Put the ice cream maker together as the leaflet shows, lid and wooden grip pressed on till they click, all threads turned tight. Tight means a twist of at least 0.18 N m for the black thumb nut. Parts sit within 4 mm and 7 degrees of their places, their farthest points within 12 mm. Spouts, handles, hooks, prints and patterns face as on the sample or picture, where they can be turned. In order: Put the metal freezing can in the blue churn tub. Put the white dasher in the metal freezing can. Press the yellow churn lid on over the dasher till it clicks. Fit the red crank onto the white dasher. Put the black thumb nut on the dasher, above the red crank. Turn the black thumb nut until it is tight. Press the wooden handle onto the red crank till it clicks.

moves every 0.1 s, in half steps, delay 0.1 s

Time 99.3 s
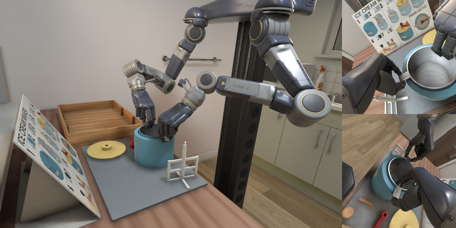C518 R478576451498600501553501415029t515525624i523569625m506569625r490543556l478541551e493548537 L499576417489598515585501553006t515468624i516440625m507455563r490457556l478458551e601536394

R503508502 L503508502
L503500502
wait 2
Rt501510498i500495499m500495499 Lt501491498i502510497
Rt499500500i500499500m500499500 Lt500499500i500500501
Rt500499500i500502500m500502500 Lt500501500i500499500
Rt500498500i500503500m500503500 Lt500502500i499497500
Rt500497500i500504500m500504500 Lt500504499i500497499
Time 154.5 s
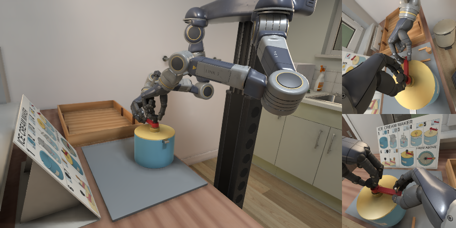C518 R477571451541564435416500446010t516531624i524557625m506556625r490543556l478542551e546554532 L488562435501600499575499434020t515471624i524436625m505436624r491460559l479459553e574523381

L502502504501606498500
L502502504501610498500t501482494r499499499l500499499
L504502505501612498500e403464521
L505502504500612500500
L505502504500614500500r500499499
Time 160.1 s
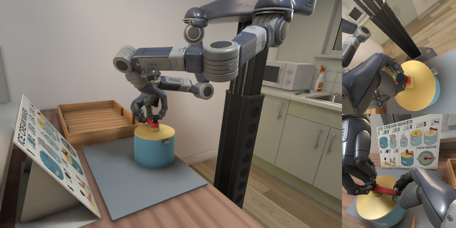C518 R477571451541564435416500446011t515531624i524557626m507557626r490543556l478542551e547554532 L488562435499600500419499442021t514472624i524437625m506436624r490458556l478458551e533505393

L503498502498466499500t500501500i500498500m500498500r500501500e519504484
L503500502498418499500t500502500i500496500m500496500
L503500502500394500500t500503500i500495500m500496500
L503500500500390500500t501504500i500494500m500494500r500501502l500500502e594540452
L502498501500388500500r500501506l501502505
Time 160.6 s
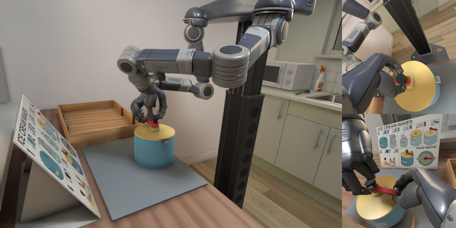C518 R477571451541564435416500446011t515531624i524557626m507557626r490543556l478542551e547554532 L488562436500600500450500413028t513476624i524433625m506433625r490459556l478458551e542510387

L500498503499388502500r500500505l500501503e600534469
L500498503499392502500i500498500r500500503l501502505
L499498502502394501500r500500502l500500503
L499500502502396501500r500500502l500500502e570524496
L500500503500400500500m500499500r500500502l500500502
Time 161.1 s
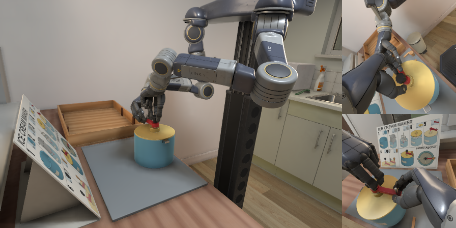C518 R477571451541564435416500446011t515531624i524557626m507557626r490543556l478542551e547554532 L488562435500600499549499413036t514479624i524428625m506428625r490460562l479460557e567519380

L502498504500404500500r500500502
L500498503500404500500r500500502
Rt502516495m499492496 L498498499500402500500r500500502l500501501
L498498499499396502500
L500500497497390500500t501495500i500503500m500504500
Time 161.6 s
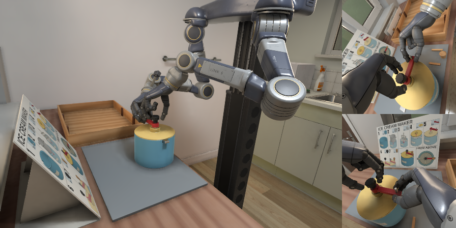C518 R477571451541564435416500446011t515531624i524557626m507557626r490543556l478542551e547554532 L488562436501600501599499485037t514479624i524428625m506427625r490460565l478460559e575529386

L501500498498388499500i500509500m500509500e427544570
L503502500498398499500m500506501
L502502501498438499500t500496500i500504500m500504500
Li500502500m500502500
L504502498t500501500i500499500m500501500
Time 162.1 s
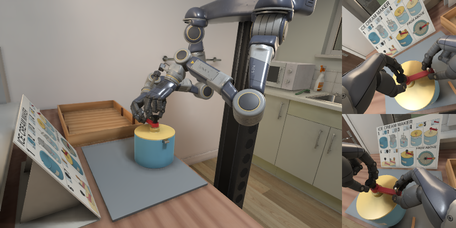C518 R477571451541564435416500446011t516531624i524557626m507557626r490543556l478542551e546554532 L488562435499600501575500566025t515474624i524435625m506434625r490460566l478461560e561540402

L504502498498506499500t501494498i499503499m500504499r500500499l501500499
L503502500498526499500t501486496i499507498m500507497r500500497l501500497
L500500503498550499500t501481495i498509498m500509497e536486464
L500500503500578500500m500508497r500500497
L503500502501600498500i499509498m500508497r500500497l501499497e565460434
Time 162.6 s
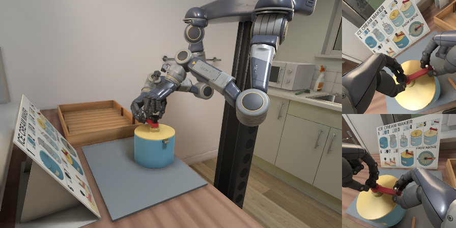C518 R477571451541564435416500446011t516531624i524557626m507557625r490543556l478542551e547554532 L488562435500600500586500552021t516472624i524436625m506436625r490460563l479461557e564538398

L503500502501608498500
L503502502500606500500i499510497m500509497r500500497
L502502504502602501500i498509497r500500497l500500498
L502502504501598498500
L503502502501596498500r499499498l500500498
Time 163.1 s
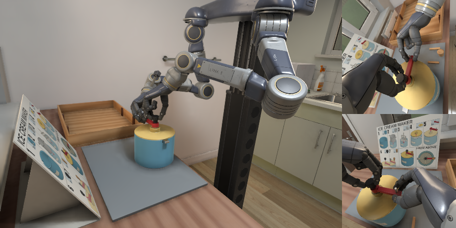C518 R477571451541564435416500446011t516531624i524557626m507557625r490543556l478542551e547554532 L488562435500600499592499460021t515472624i524437625m506436625r491460559l479460554e575524382

L503502502501598498500
L503502502501600498500
L505502504501606498500t502482495r500499499l500499499
L505502504501612498500
L505502504501614498500e396466531
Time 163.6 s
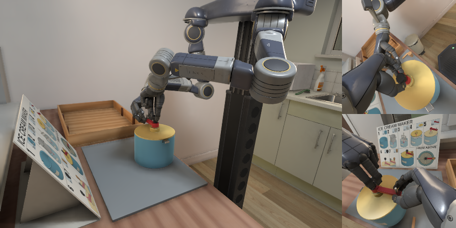C518 R477571451541564435416500446011t516531624i524557626m507557625r490543556l478542551e547554532 L488562435500600499523499403021t515472624i524437625m506436625r490459557l479460552e561515380

L505502504500612497500r500499499l500499499
L505502504498612499500e399462550
L506500502498602499500
L506500502500580497500
L504500501500554497500
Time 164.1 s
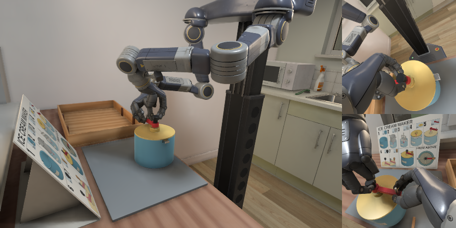C518 R477571451541564435416500446011t516531624i524557626m507557625r490543556l478542551e547554532 L488562435499600500430499429021t515472624i523437625m506437625r490458556l478458551e536505390

L504500501498526499500
hold
hold
Lt501490498i500504499m500504499
L506498502498492499500t500499500i500501500m500501500
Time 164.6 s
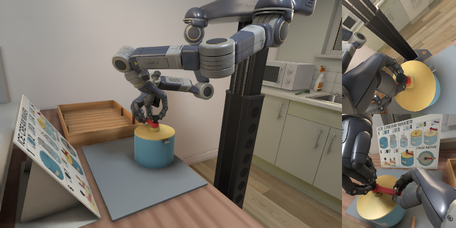C518 R477571451541564435416500446011t516531624i524557626m507557625r490543556l478542551e547554532 L488562435499600500415500448021t515473624i523437625m506437625r490458556l478458551e531504394

L505500504498454499500t500501500i500499500m500499500e529508477
L503502502500412500500t500502500i500497500m500497500
L503500500500392500500t501503500i500495500m500496500e582534448
L503498500500388500500t501505500i500494500m500492500r500501502l500501501
L500498503502386501500t501503500i500494501m500493500r500501504l500502504e599534459
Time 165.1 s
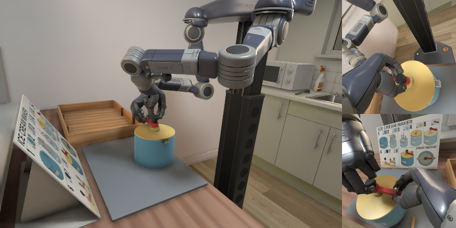C518 R477571451541564435416500446011t516531624i524557626m507557625r490543556l478542551e547554532 L488562435500600499463499407029t515477624i524433625m506433625r490458556l478458551e543508386

L499498504502388501500l500501503
L500498503500390500500i500498500m500499500r500501506l501501505
Rt500515495 L500498503502394501500i500499500r500501505
L500498503502398501500r500501505l500500503e568540505
L502498501500402500500r500500502l500500502
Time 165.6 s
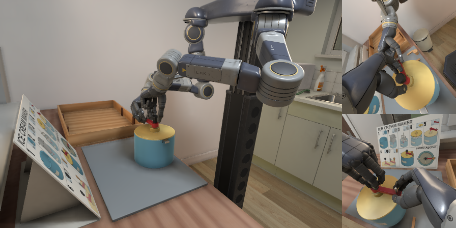C518 R477571451541564435416500446011t516532624i524557626m507557625r490543556l478542551e547554532 L488562435500600499560499420036t515479624i524428625m506428625r490460564l479460557e568517379

L502500501500402500500r500500502l500500502e531546525
L499500502500402500500
L497498500500400500500
L498498499498396499500
L500500500498390499500t500495500i500506500m500505500l501501501
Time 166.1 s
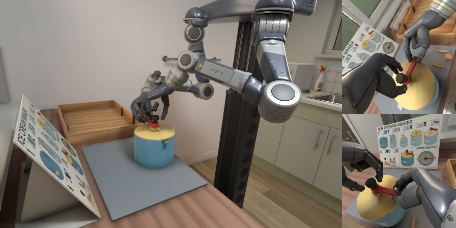C518 R477571451541564435416500446011t515532624i524557626m507557625r490543556l478542551e546554532 L488562435500600501600500499036t515479624i524428626m506428625r490460566l478460559e575530387

L501500498497388500500
L503502500497404500500t500495500i500506500m500505500e431524561
L504502501498448499500t500496500i500505500m500505500
L503502500t500496500
Lt500499500m500501500
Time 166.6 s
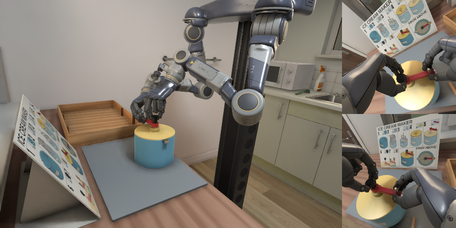C518 R477571451541564435416500446011t515532624i524557626m507557625r490543556l478542551e547554532 L488562435499600501574500567024t515474625i524435626m506435625r490460566l479461560e561540402

L503502500498508499500t500491497i499505498m500503498r500500498l500499499
L502502501498530499500t501483495i498508497m499506497r500500497l500500497
L502502501498556499500t501481494i498509497m499507497
L502500501500584500500t501481494i499510497m500508497r500500497l501500497e560474445
L503500502501604498500i499510497r500500497
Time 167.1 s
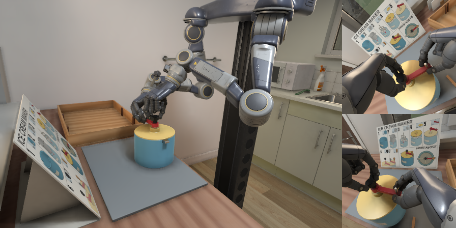C518 R477571451541564435416500446011t515532624i524557626m507557625r490543556l478542551e547554532 L488562435500600500591500542021t515472624i523436625m506436624r490460564l479461557e565539399

L503500502501612498500l501499498
L503502502500610500500r500500497l500500498e528428431
L503502502502604501500
L503502502503600500500r500500497l500500498
L503502502501598498500
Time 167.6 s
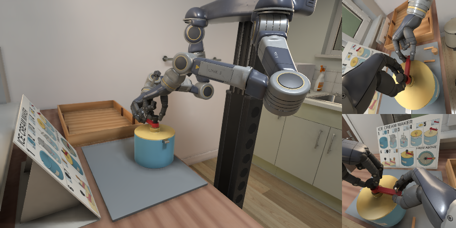C518 R477571451541564435416500446011t515531624i524557626m507557625r490543556l478542551e546554532 L488562435500600499585499447020t515471624i524436625m507436624r491460560l479461554e575523381

L502500504500596500500
L503500502501602498500t503482495i498510497r499499498l500499499
L505502504501608498500
L505502504501612498500
L505500504501612498500r500498499l500499499e398466535
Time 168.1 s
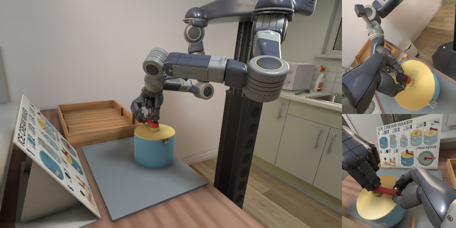C518 R477571451541564435416500446011t515531624i524557626m507557625r490543556l478542551e547554532 L488562435500600499507499400021t515472624i524437625m507436624r490459557l479459552e559514380

L505502504501614498500
L506502502500612500500e404462551
L506500502498596499500
L506500502498572499500t503483495i499508498m499506498r500499499
L506500502498544499500t501492498i499504499m500503499
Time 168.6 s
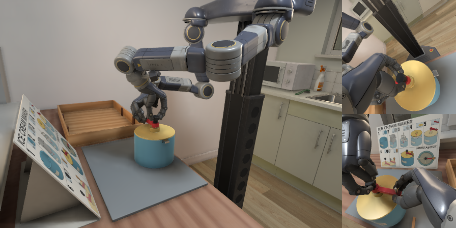C518 R477571451541564435416500446011t515531624i524557626m507557625r490543556l478542551e547554532 L488562435499600500422500437021t515472624i524437625m507437624r490458556l478459551e535505391

L506498502t499500500i500499500m500499500r500501500
L504498501500470500500t500501500i500498500m501498500r500501500e516504485
L503500502500422500500t500502500i500496500m500496500
L503500502500396500500t501503500i500496500m500496500e578534451
L502500501500388500500t501504500i500494500m500494500r500500503l500501501
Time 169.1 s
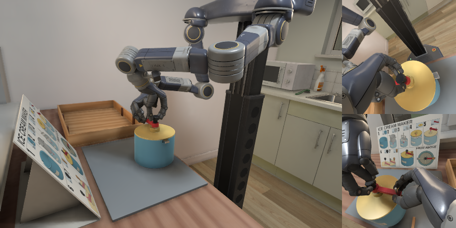C518 R477571451541564435416500446011t515531624i524557626m507557625r490543556l478542551e547554532 L488562436499600499439499421027t514476624i524434625m507434624r490458556l478459551e537506390

L502498501501386498500i500495500m500495501r500501503l501502505e599536456
L500498503502386501500i500496500r500501507l500501504
L500498503502390501500l500501503e598528475
L500498503502394501500r500500503l500500502
L500498503500396500500r500500502e572538503
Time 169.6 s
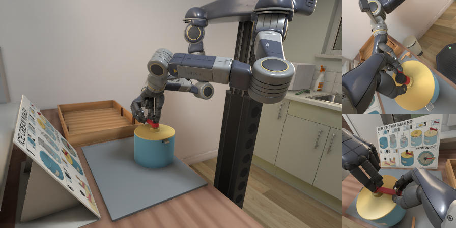C518 R477571451541564435416500446011t515531624i524557626m507557625r490543556l478542551e547554532 L488562435500600500538499407036t515479624i524428625m506428625r490459563l478460555e562515379

L500498503500400500500r500500502l500500502e556550518
L499498502500402500500
L499500502500404500500r500500502l500500502
L500498500499402502500
L500498500499396502500
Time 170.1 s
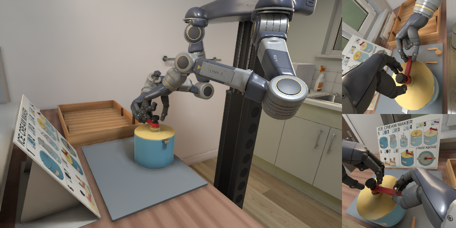C518 R477571451541564435416500446011t515531624i524557626m507557625r490543556l478542551e547554532 L488562436501600501597500474036t515479624i524428625m506428625r490459565l478460558e576527384

L500500500498392499500t500496500i500503500m500504500l501501501
L501502498498388499500t500495500i500504500m500505500e427544570
L501502498498394499500i500504500m500505500
L503502500498434499500t500496500i500504500m500505500
Lt500496500i500504500m500504500
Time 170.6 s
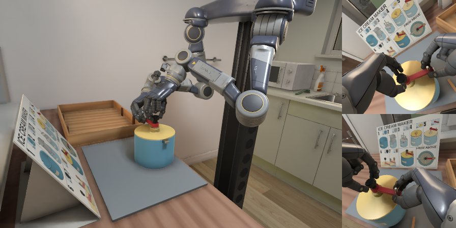C518 R477571451541564435416500446011t515531624i524557626m507557625r490543556l478542551e546554532 L488562435499600501577500564027t515475624i524432625m506433625r490459566l479461559e563540401

Lt500496500i500504500
L503500500498504499500t501497499i500501500m500502499
L502502501498522499500t501489497i499504499m500505498r500500498l500499498
L500502503498548499500t502482494i499507497m499508496r500500497l501500497e535488469
L502500501500578500500t501481494i499508497m499509496
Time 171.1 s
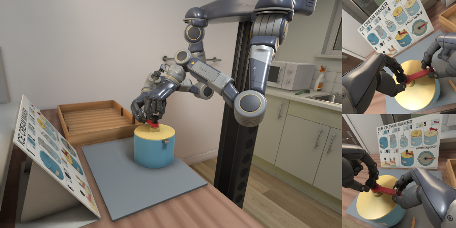C518 R477571451541564435416500446011t515531624i524557626m507557625r490543556l478542551e547554532 L488562435500600500581500558022t515472624i524435625m506436625r490459565l479461558e562541402

L502500501500600500500i499509498m499510497r500500497l501500497e565462434
L503500502500608500500t501482495r499500497
L502500504501610498500l500500498
L502502504501606498500r500500497l500500498
L502502504501600498500
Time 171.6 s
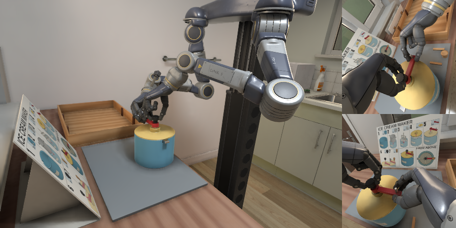C518 R477571451541564435416500446011t515531624i524557626m507557625r490543556l478542551e547554532 L488562435501600499595499469020t515471624i524436625m505437625r490460561l479461555e575529386

L503502502501596498500t501483495i499508498m501508497r500499497l500499498
L503502502503596500500i499507498
L505502504503600500500t500484496r500499498
L505502504500606500500t500485496r500499498l500499499
L505502504498612499500
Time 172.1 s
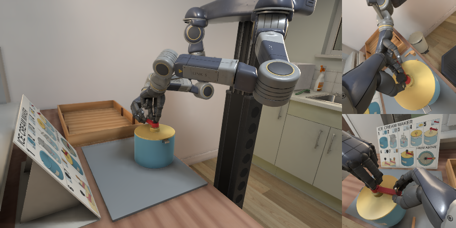C518 R477571451541564435416500446011t515531624i524557626m507557625r490543556l478542551e547554532 L488562435500600500533500406021t514471624i524436625m507436625r490459557l479460552e566517379

L506502505500614497500i499506498m499508497r499499499l500499499e394464530
L506502505500614497500t502486496r499499499l500499499e395460539
L506502502500612497500e399462550
L506500502498602499500t502484495
L506500502498580499500t502482495i499506498r500499500
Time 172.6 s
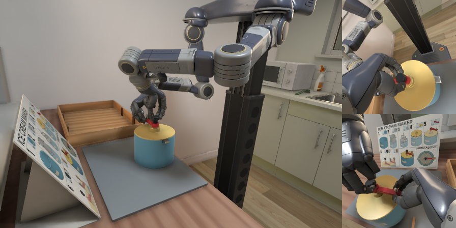C518 R477571451541564435416500446011t515531624i524557626m507557625r490543556l478542551e547554532 L488562435499600501436500423021t514472624i524436625m506437625r490458556l478458551e540508387

L506500502498554496500i499507498m500508497
L506500502497526498500t502480494
L506500502498508499500
hold
hold
L507500500t501489497i499504499m500505498
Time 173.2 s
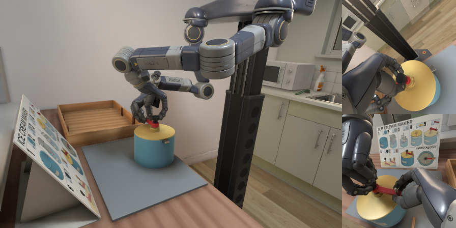C518 R477571451541564435416500446011t515531624i524557626m507557625r490543556l478542551e547554532 L488562435499600500415500448021t514472624i524436625m506437625r490457556l478458551e532504394

L508500499498492499500t500499500i500501500m500501500e504498495
L507500500498454499500t500501500i500499500m500499500e530510475
L507500500498412499500t501502500i500497500m500497500
L507500500498392499500t501503500i500495500m500496500e584538450
L504500501500388500500t502504500i500494500m500492500r500501502l500501501
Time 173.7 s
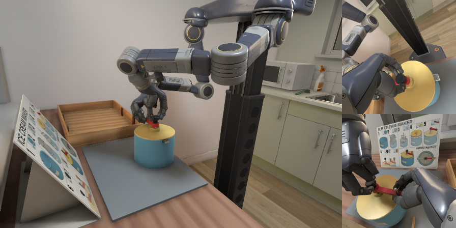C518 R477571451541564435416500446011t515531624i524557626m507557625r490543556l478542551e547554532 L489563435499600500445499417026t513476624i524435625m506435625r490457556l478458551e539507389

L502500504500388500500t501503500i500495500m500493500r500502503l500501504e600536461
L501498506500388500500m500496500r500503505l500501503
L499498504502388501500i500498500r500501506l501501505e594526479
Rt502515496 L499498504502390501500r500500504e587538496
L499498504500396500500r500499504l500500503e567550514
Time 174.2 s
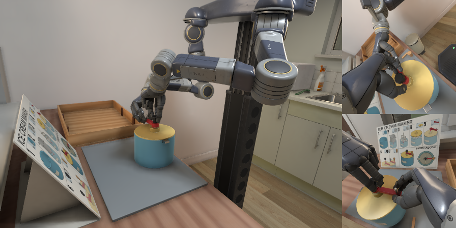C518 R477571451541564435416500446011t515531624i524557626m507557625r490543556l478542551e547554532 L489563435500600499544499410036t514479624i524429625m506428625r490460562l478460556e564516379

L499498504500400500500r500500502l500500502
L498498503500402500500r500500502
L498498503500400500500m501500500
L497498500499396502500r500501501l501500501
L498500499499392502500
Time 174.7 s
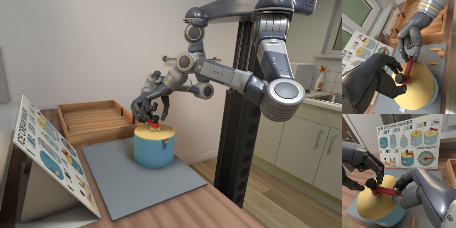C518 R477571451541564435416500446011t516531625i524557626m507557625r490543556l478542551e547554532 L488562436501600501599499483036t515479624i524428625m506428625r490459565l478460558e576529385

L498500499500388500500t500495500i500507500m500505500l501501501
L498500499498388499500i500509500e420536573
L500502500497412498500i500503500m500505500
L502504501497456498500t500496500i500503500m500505500
Lt500496500
